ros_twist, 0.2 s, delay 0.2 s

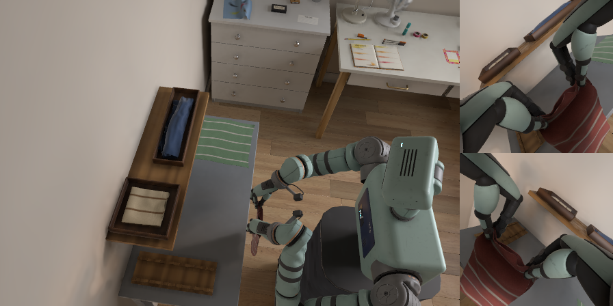R 435 -54 1046, 6 22 -97, 98 15 9, 0, tips 14 34 106, 18 44 106, 2 39 106. L 437 34 1046, 5 -22 -97, -98 19 -9, 0, tips 11 -31 105, 15 -43 106, 2 -40 106. Base. Camera 515 457 2111, 3 -55 -83, -99 -11 4

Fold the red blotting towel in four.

right_twist: {linear: {x: 0.032, y: 0.000, z: 0.000}, angular: {x: 0.00, y: 0.00, z: 0.00}}
right_gripper: {position: 0.000}
right_thumb: {thumb_x: 0.000, thumb_y: 0.000, thumb_z: 0.000}
right_index: {index_x: 0.000, index_y: 0.000, index_z: 0.000}
right_middle: {middle_x: 0.000, middle_y: 0.000, middle_z: 0.000}
left_twist: {linear: {x: 0.029, y: 0.002, z: 0.001}, angular: {x: 0.00, y: 0.00, z: 0.00}}
left_gripper: {position: 0.000}
left_thumb: {thumb_x: 0.000, thumb_y: 0.000, thumb_z: 0.000}
left_index: {index_x: 0.000, index_y: 0.000, index_z: 0.000}
left_middle: {middle_x: 0.000, middle_y: 0.000, middle_z: 0.000}
cmd_vel: {linear: {x: 0.000, y: 0.000}, angular: {z: 0.00}}
